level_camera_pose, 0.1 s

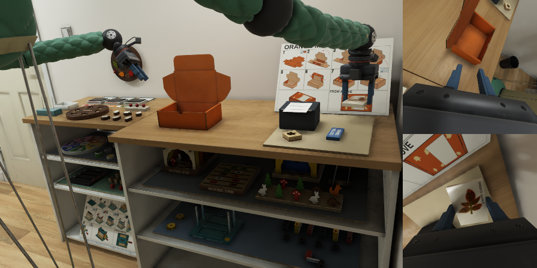R 514 315 1118, 0 100 -1, 74 -1 -67, 69. L -263 206 1373, 57 77 -29, -19 -22 -96, 36. Base. Camera 400, -3 33 94, 100 9 0
R629579529500600499574499433069 L434551593557577471481478404036 B500500500

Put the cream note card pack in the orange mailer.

R628573529500600500574500433066
